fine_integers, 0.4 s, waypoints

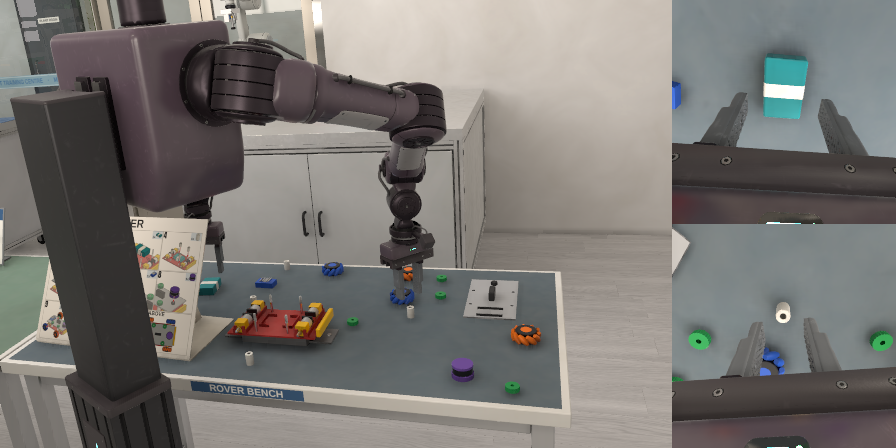R 521 -118 866, 0 0 -100, -97 26 0, 36. L 341 410 863, 0 0 -100, -60 80 0, 66. Base. Camera -490 -967 1482, 65 69 -32, 70 -71 -9
52113,-11833,86582,19116,-24927,17,3613,34125,40966,86263,-9875,29781,52,6611,0,0,0

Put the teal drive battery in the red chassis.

52110,-11830,86578,19114,-24925,23,3613,34021,40837,82142,-9870,29770,57,6611,-20,3,1
